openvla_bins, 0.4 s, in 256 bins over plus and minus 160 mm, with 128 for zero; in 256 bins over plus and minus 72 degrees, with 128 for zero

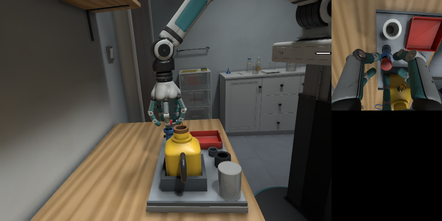R 9 38 731, 9 95 30, 55 21 -81, 58, tips 0 -36 146, 35 -11 146, 22 30 147, -22 30 147, -35 -11 147. Camera 415, -9 -95 -30

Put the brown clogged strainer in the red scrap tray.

135 97 66 127 119 125 93 128 128 128 128 128 128 128 128 128 128 128 128 128 128 128
